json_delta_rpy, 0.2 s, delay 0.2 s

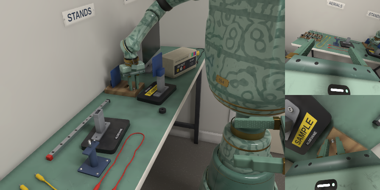R 290 -452 37, 0 0 -100, 100 -1 0, 22. L 343 292 257, 74 -67 -12, -67 -74 -2, 110. Base. Camera 645 570 567, -32 -82 -47, -92 39 -7

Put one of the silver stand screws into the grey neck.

{"right": {"position": {"x": 0.3, "y": -0.1, "z": 5.1}, "grip": 0.00}}
